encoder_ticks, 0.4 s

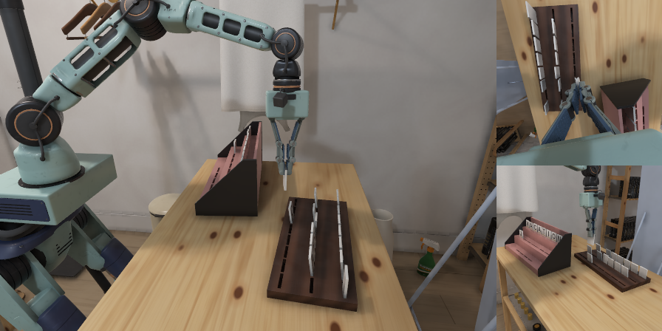R joints -34 48 -44 72 25 72 75, 620 69 181, 1 -12 -99, -99 -14 1, 4. Torso joints 333. Base. Camera 647 -647 482, -15 91 -38, 99 15 -3
1656,2589,1548,2862,2333,2865,2900,4,333,0,0,2048

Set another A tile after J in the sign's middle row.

1599,2484,1601,2879,2270,2924,2621,0,335,0,0,2048
